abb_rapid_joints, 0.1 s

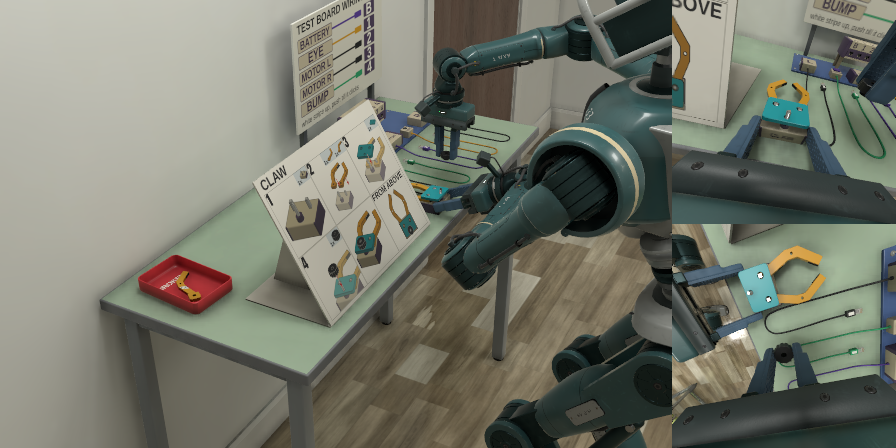R joints 96 25 -102 78 -83 82 -45, 536 -123 96, 0 0 -100, 99 11 0, 24. L joints 40 0 -80 93 -27 -99 -96, 483 -46 24, 90 19 -40, 20 -98 -1, 63. Torso joints 300. Base. Camera -501 1431 999, 57 -65 -50, -76 -65 -3
T_ROB_R: MoveAbsJ [96.2,25.4,-101.9,78.4,-82.6,82.2,-44.7], vmax, fine, tool0;
T_ROB_R: g_MoveTo 24.2;
T_ROB_L: MoveAbsJ [40.4,0.3,-80.4,92.7,-26.7,-98.8,-95.7], vmax, fine, tool0;
T_ROB_L: g_MoveTo 63.2;
Set_torso [300.3];
Set_base [0.0,0.0,0.0];

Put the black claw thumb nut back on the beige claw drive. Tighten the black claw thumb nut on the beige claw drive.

T_ROB_R: MoveAbsJ [97.4,21.7,-102.6,81.8,-81.4,80.9,-47.5], vmax, fine, tool0;
T_ROB_R: g_MoveTo 0.0;
T_ROB_L: MoveAbsJ [40.5,0.3,-80.4,92.8,-26.7,-98.8,-95.8], vmax, fine, tool0;
T_ROB_L: g_MoveTo 53.4;
